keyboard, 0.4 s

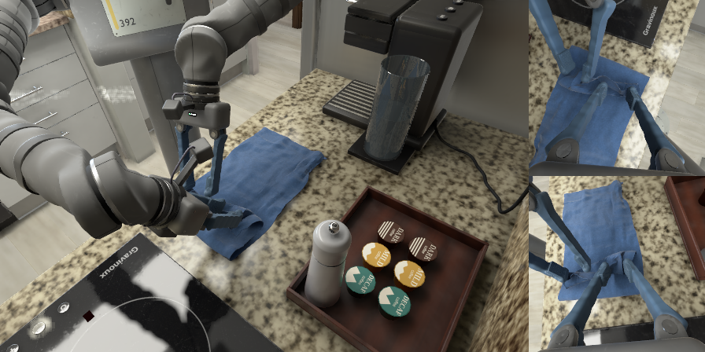R -89 473 367, 40 78 48, 77 0 -64, 27. L -145 474 438, -12 89 -44, -89 10 45, 39. Camera 521, -3 72 69, 100 4 0

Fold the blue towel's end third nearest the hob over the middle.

R> a46 f5 w3 i5 e1 l4 z22 L> d19 f4 s35 i12 e8 l2 z58
